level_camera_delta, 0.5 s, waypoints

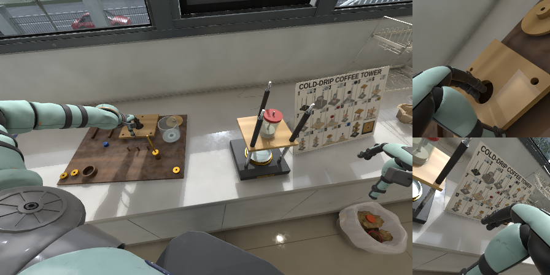R 342 330 160, 0 100 0, 38 0 93, 81, tips 13 -10 103, 18 89 104, 3 90 105. L -359 550 511, 1 100 0, 4 0 -100, 56, tips 13 -5 105, 20 -73 105, 5 -74 105. Base. Head 22 45. Camera 1383, -3 77 64, 100 4 0

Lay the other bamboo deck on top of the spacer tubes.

R500500500t500500500 L500521500500500501500t500500500i500500500m500500500 B500500500
